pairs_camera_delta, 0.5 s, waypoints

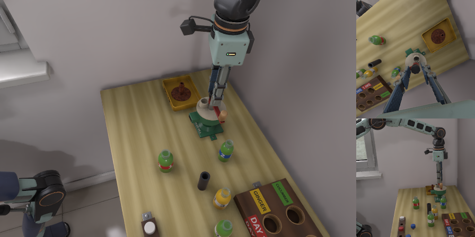R 93 -67 592, -3 61 79, -4 -79 61, 36. Camera 571, 4 -61 -79

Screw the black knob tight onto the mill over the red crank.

position x=+0 y=+0 z=+0 rotation rx=+2.0 ry=-36.7 rz=-47.3
